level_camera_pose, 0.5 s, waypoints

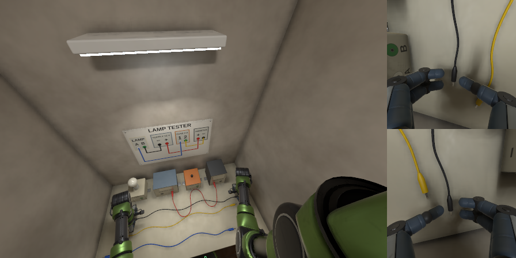R 300 952 344, -2 99 14, -17 -14 98, 24, tips 0 -21 130, 12 20 130, -12 20 130. L -365 950 210, -6 98 18, 23 19 -96, 24, tips 0 21 130, 12 -20 131, -12 -20 131. Base. Camera 1843, 0 68 73, 100 0 0
R575738336498599514483486598024t500500500i500500500m500500500 L409737302494598518523519404024t500500500i500500500m500500500 B500500500

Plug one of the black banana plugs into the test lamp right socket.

R576746335501600502484498599025 L409746301498600503519503402025i500499500
